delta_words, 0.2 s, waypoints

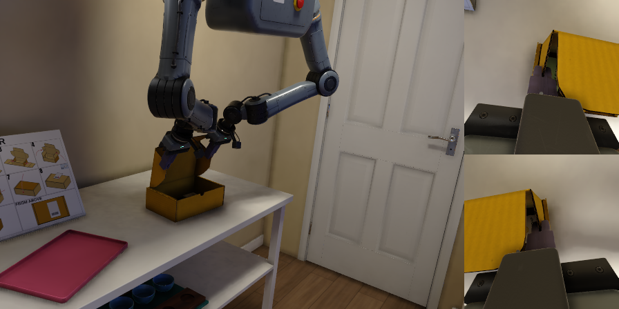R -51 426 1536, -39 86 32, 63 0 78, 2. L -190 427 1365, -39 86 32, 64 0 77, 2. Base. Camera 610, 2 26 96, 100 -9 0

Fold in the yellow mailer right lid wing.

R right 20 down 25 near 20 tipaway 10 cw 3 tipleft 13 open 1 L right 20 down 20 near 10 tipaway 11 ccw 3 tipleft 11 open 1 B500500500
